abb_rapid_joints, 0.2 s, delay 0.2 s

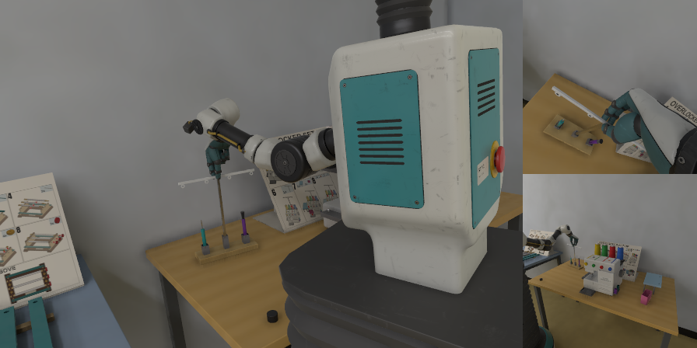R joints 64 -1 51 -16 -78 24, 716 -264 989, -1 0 -100, 91 -42 -1, 1, tips 15 37 124, 24 53 125, 6 53 125, -10 41 57, -22 41 51. Torso joints 332. Base. Camera -196 513 1277, 66 -71 -25, -75 -66 -10
MoveAbsJ [63.6,-0.9,50.7,-15.7,-78.1,23.9], vmax, fine, tool0;
g_MoveTo 1.1;
Set_thumb [15.4,37.0,124.0];
Set_index [23.6,53.3,125.4];
Set_middle [6.4,52.9,125.2];
Set_ring [-10.2,40.8,57.2];
Set_little [-21.6,40.9,51.2];
Set_torso [332.2];
Set_base [0.0,0.0,0.0];

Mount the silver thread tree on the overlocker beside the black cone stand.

MoveAbsJ [68.4,-1.0,54.7,-13.8,-84.6,20.6], vmax, fine, tool0;
g_MoveTo 0.0;
Set_thumb [16.3,45.7,121.8];
Set_index [22.7,49.9,123.4];
Set_middle [5.7,48.7,123.4];
Set_ring [-10.0,42.4,55.9];
Set_little [-21.2,41.0,50.9];
